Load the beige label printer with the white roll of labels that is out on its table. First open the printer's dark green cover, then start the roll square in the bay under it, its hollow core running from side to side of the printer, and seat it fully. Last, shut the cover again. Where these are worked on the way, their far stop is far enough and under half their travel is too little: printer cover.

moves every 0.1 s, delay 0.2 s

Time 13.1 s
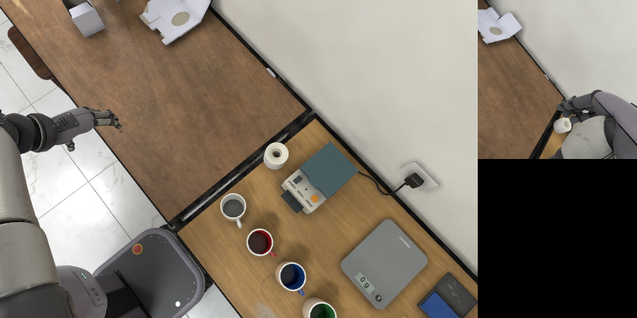C574 R429662311500600500577500564081t513490603i518589604m503590605r489590602e450597233

hold
R502499501501501500500
R513497504503504500500
R532492510508509499500e514500498
R557488516514516499500e526502497
R583485520520524498500e537504495
R609485520526530497500e546506493
R630489513529535496500e553510490
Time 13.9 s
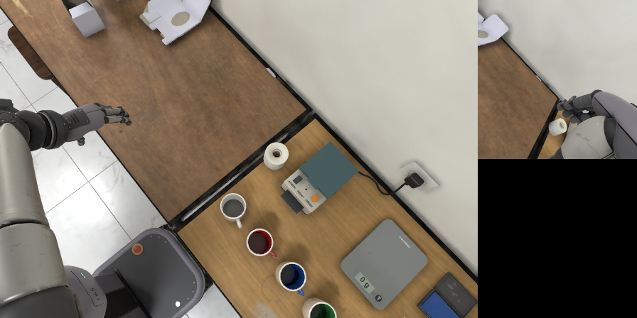C574 R441659315501599510584493554081t513490603i518589604m503590605r489590602e457597232

R646497502532537495500e559515486
R655508487532538494500e562522483
R657521471532537492500e563528479
R649534456530534491500e561533477
R635545444527530490500e557536474
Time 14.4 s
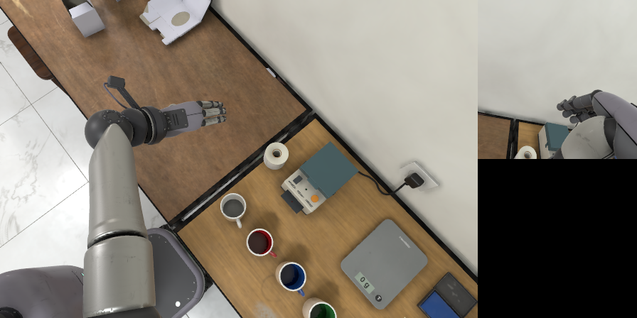C574 R498656318521587545597476500081t513490603i518589604m503590605r489590602e481604226

R615552436523525491500e550537473
R594555434519519492500
R572554437515514493500
R551548445512510495500
R533537457508507497500
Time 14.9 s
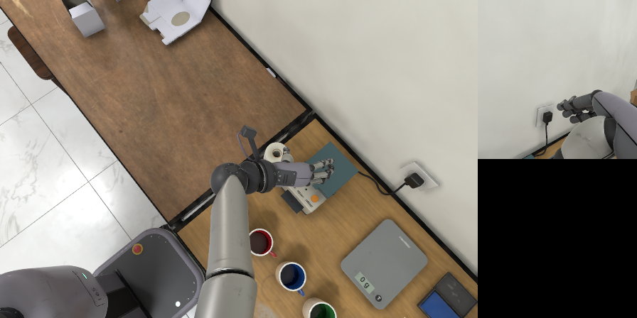C574 R550675295550564558586473456081t513490603i518589604m503590605r489590602e501618214

R519524472505504498500
R508512485
hold
hold
hold
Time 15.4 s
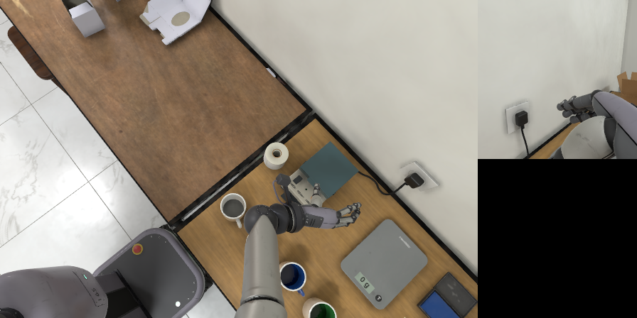C574 R562687280557556560581474447081t513490603i518589604m503590605r489590602e506625209

hold
hold
R498498501
hold
R498497501
R498498501
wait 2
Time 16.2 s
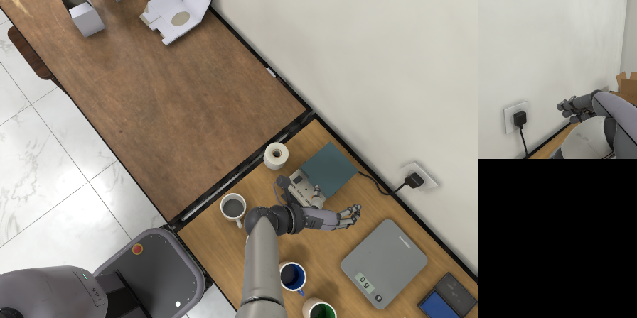C574 R562687280557556560581474447081t513490603i518589604m503590605r489590602e506624209

hold
R499501500
R499505500e500506501
R499512500e500513501
R498520501e500521501
R499527501e500527502
R499532501e501530503
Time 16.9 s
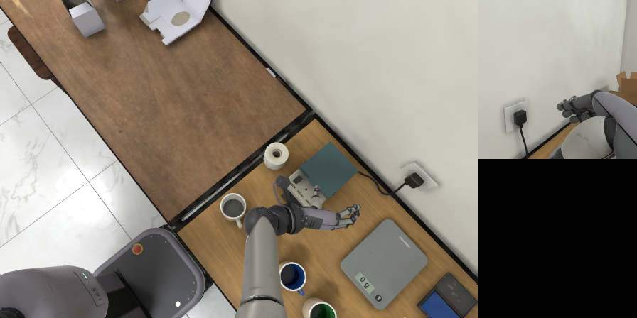C574 R562690280557556560581474447081t513490603i518589604m503590605r489590602e506628210

R499530500e500529502
R498529500e500528501
R498526500e500528500
R499526500e500528500
R499527500e500528500
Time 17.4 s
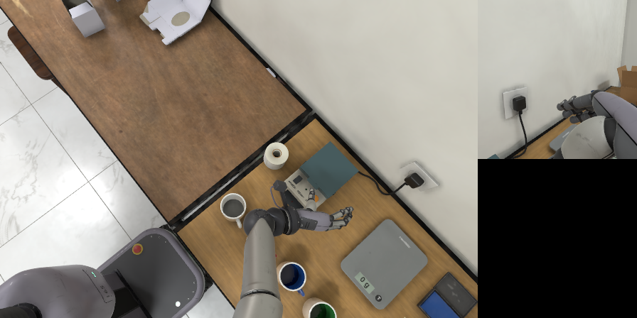C574 R562702280557556560581474447081t513490603i518589604m503590605r489590602e506640210

R499527500e500528500
R499527500e500528500
R499527500e500528500
R499526500e500528500
R499525500e500527499
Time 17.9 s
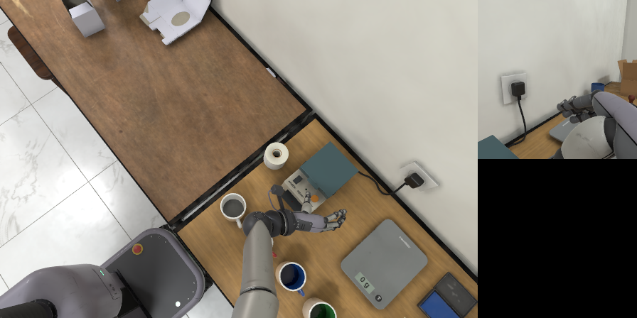C574 R562714280557556560581474447081t513490603i518589604m503590605r489590602e506651210

R499521500e499525498
R498516500e499520498
hold
hold
R499499501
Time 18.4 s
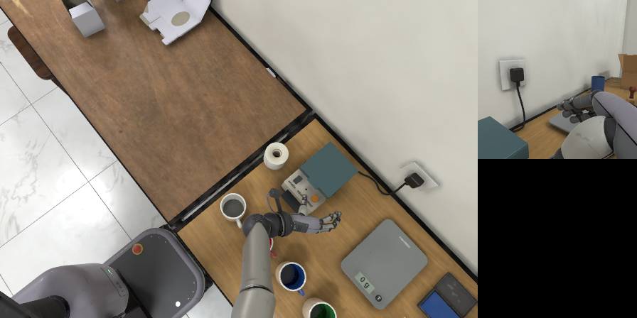C574 R562724280557556560581474447081t513490603i518589604m503590605r489590602e506661210

hold
hold
hold
R504508510
R509516519501501500500
R513520525
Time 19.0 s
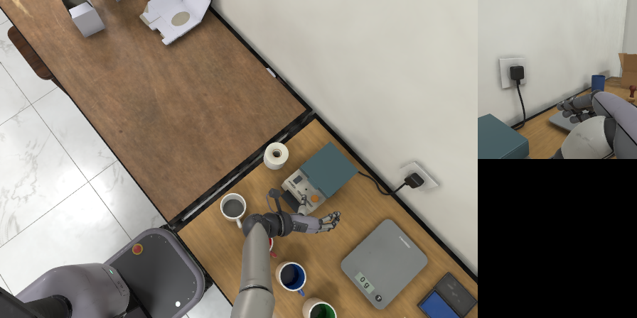C574 R563725282557556560581474447081t513490603i518589604m503590605r489590602e506661210

R514517524
R512509518
R510500512
R506491508
R505483505500500499500
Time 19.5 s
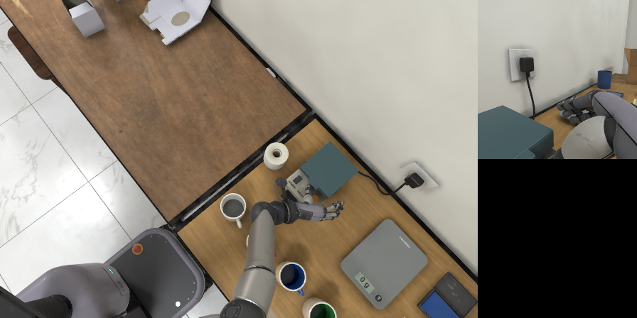C574 R568730290558556560580475446081t513490603i518589604m503590605r489590602e507669219

R505473505499498496500
R506465507499496493500t505502501
R508461510498494490500
R511458513498492487500
R515457517498492486500
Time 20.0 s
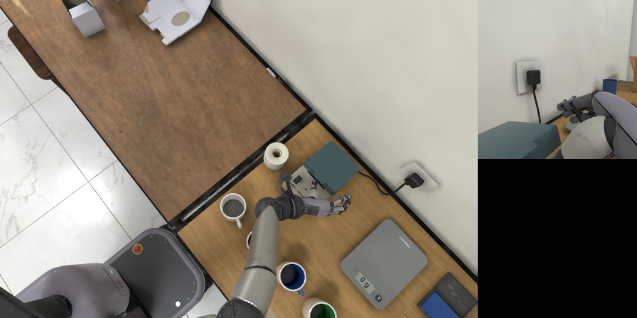C574 R571720292559553561580469449081t512489603i518589604m503590605r489590602e505665219

R518459520498491485500
R520462522498492485500
R523465524498492485500
R525469527498492485500
R527474529498492485500
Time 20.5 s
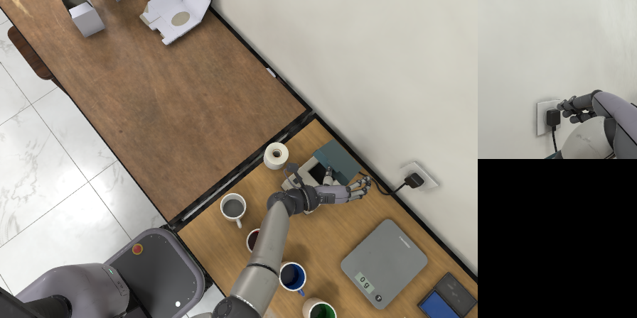C574 R579703300561543567578451460081t513489603i518589604m503590605r489590602e504664222

R527480528498493485500
R525486526498495486500
R522491523498496489500
R519495520499497492500t498501500
R513497514
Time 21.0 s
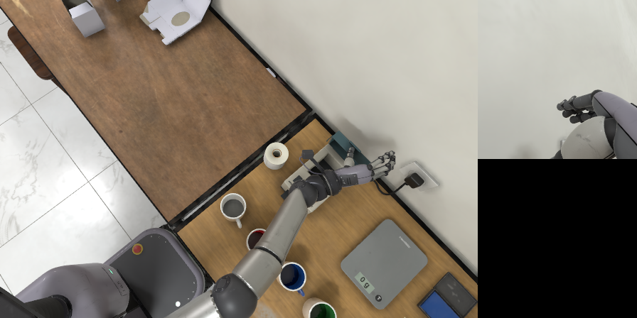C574 R591695312562533571570436469081t514490603i518589604m503590605r489590602e503676232

R507498508t498500499
hold
R500498501t499500499
Rt500500501
Rt500499501
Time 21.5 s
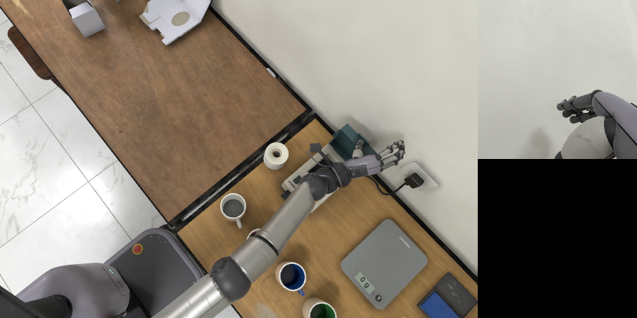C574 R595694315562531572568433470081t512491603i518589604m503590605r489590602e501686237

hold
Rt500499500
R494497497
R485494491500501500500
R477490484500501501500
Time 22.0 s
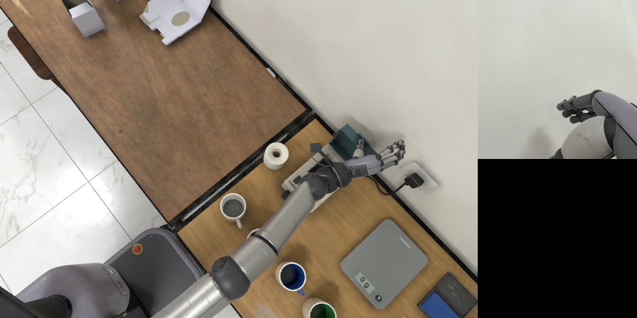C574 R594694316562531572568433470081t513490604i518589604m503590605r489590602e501686237

R469491481501502503500
R459503487503505508500
R450518495504509514500
R443530502505512518500
R441535505505514519500
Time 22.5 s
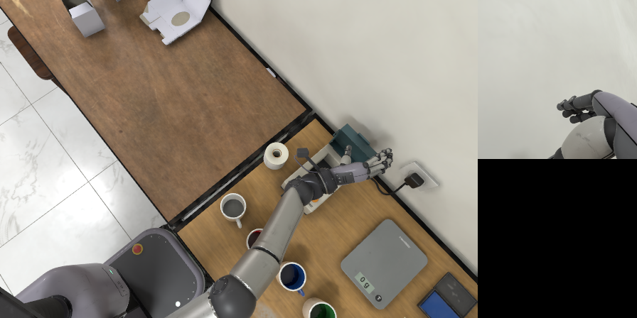C574 R581694310563533570571439465081t513490603i518589604m503590605r489590602e502668229

R440538506505514519500
R440538507505514520500
R440539507506514520500
R441539507506514520500
R441539507506514520500
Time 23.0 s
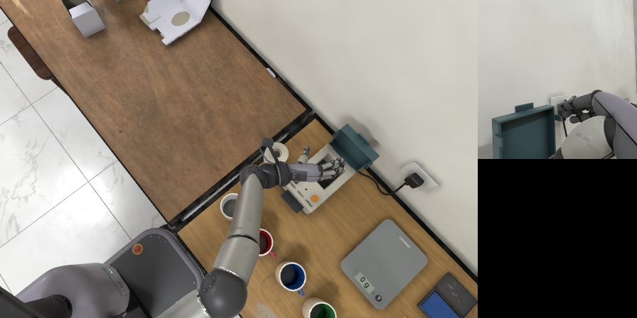C574 R558710312565546561576463446081t513490603i518589604m503590605r489590602e497665234

R441539507505514520500
R441539506505514520500
R445540507505514519500
R461545509505512516500
R478546510504509513500
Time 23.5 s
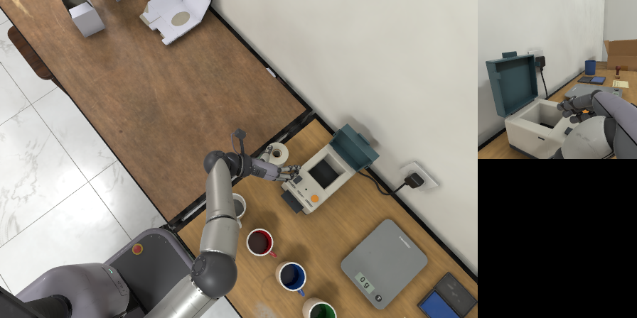C574 R534727315562559552570489429081t513490603i518589604m503590605r489590602e492671243

R491534507503506508500
R497518504
hold
hold
hold
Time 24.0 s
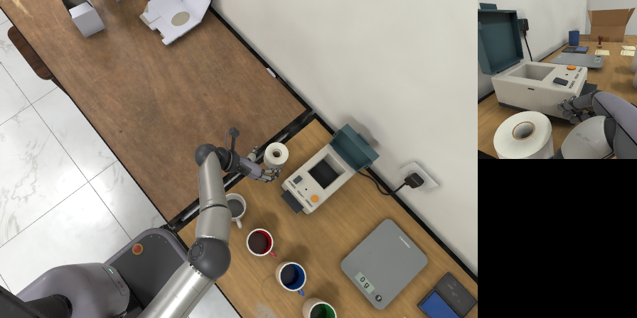C574 R528740318559564549564500423081t513490603i518589604m503590605r489590602e490680248

hold
hold
hold
R500499499
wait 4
Rr500498500
Ri501500500m501500500r500479500
Ri502500500r501454487
Rm502500500r502450465
Rr502467454
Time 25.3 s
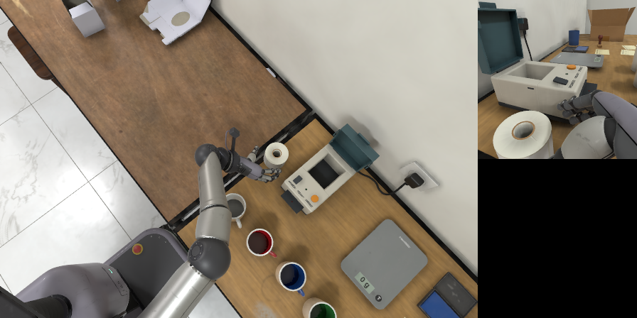C574 R528740317559564549564500423081t513490603i518589604m504590605r490577603e490680248

Rr501489469
Rr501498486
Rr500500496
R501502501t500501500i500498501
R507512505499499501500t500505502i500495502m500497501r500500498
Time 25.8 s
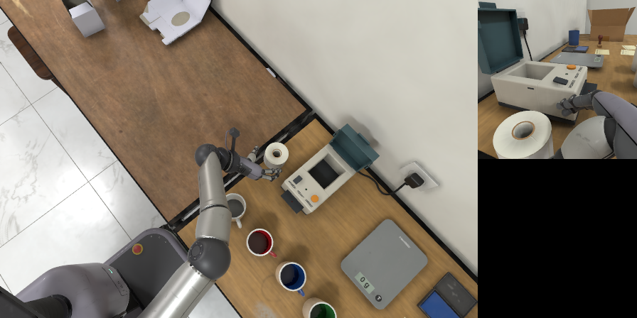C574 R528740317559564549564500423081t513489603i520589604m505590605r492534557e490680248

R513522509t500501500i500498501m500499500
R515525511t500501500m500498500
R512520510
R507511506
hold
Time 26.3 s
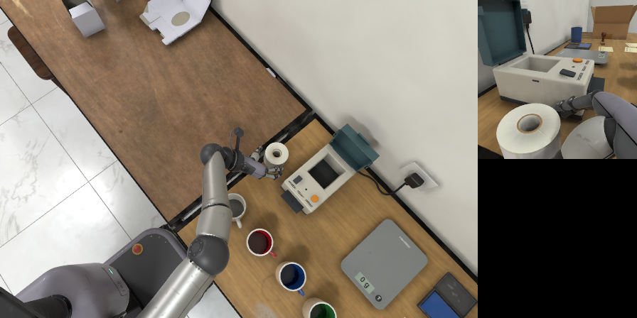C574 R533747321558565549564500423081t513492604i520586605m505587605r492534555e488688250

R501501500
Rt500508501i500496500m500496500
Ri500496500
Ri500497500m500495500
Ri500505499m500495500
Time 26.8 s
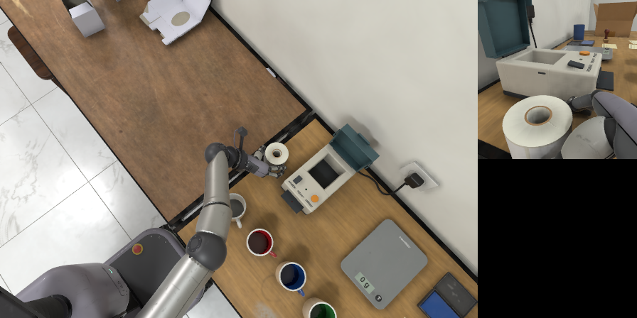C574 R534748321558565549564500424076t513496604i520584606m505585605r492534555e488690251

Rt499500500m500495500
Rm500495500
Rm500495500
Rm500495500
R499499500t501500500m500499500
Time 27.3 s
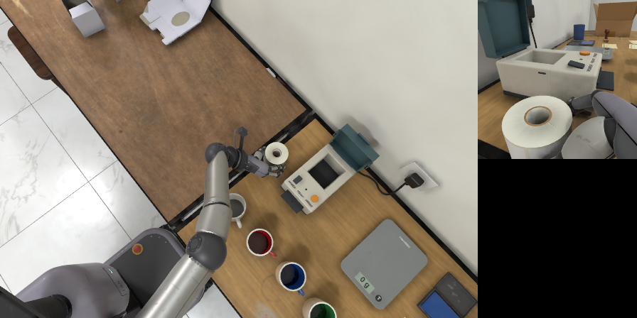C574 R534748321558565549564500424071t512497604i519585606m505577605r492534555e488690251

Rt501513501i500496501m500495499r500500499
Rt501525500i500490502m500489499r500500497
Rt502533498i500486503m500485498
Ri500489502m500484498
Rt502532496m500484497r500500498
Rt501530496i499490501r500500498
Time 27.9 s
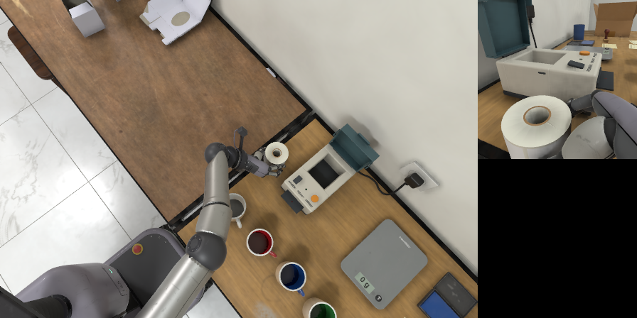C574 R534748321558565549564500424063t513502605i520579607m505575605r492534552e488690251

Rr500500498
Rr500500498
hold
Rt501529497m500483497r500501498
R499492500
R499481500498499499500
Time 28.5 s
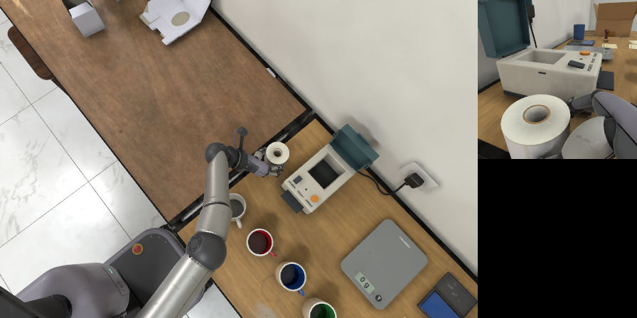C574 R534748321558565549564500424062t513503605i519579607m505576605r492534549e488690251

R500470500494496499500
R500465500487492498500r500501499
R500464501482490498500
R500465501479488498500
R500465501479488498500
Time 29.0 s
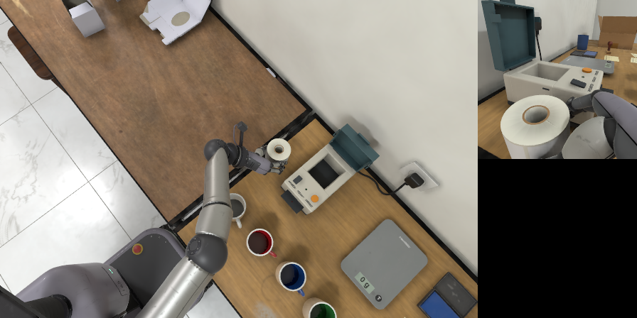C574 R534739321556570545570490429062t512503605i519579607m505576605r492536548e488683250

R501466501479488497500
R502468500479488497500
R504470499478487497500
R506473498478487498500
R509477496478487498500
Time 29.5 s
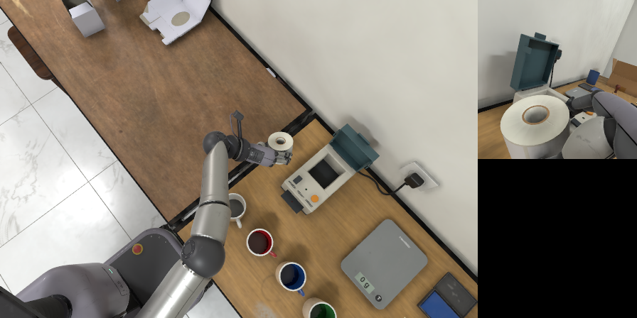C574 R535726322551580531580469449062t512503605i519579607m505575605r492536547e487675249

R512481495479488498500
R515483494479488497500
R518487492479488497500
R520490491478488497500
R523493490478488497500
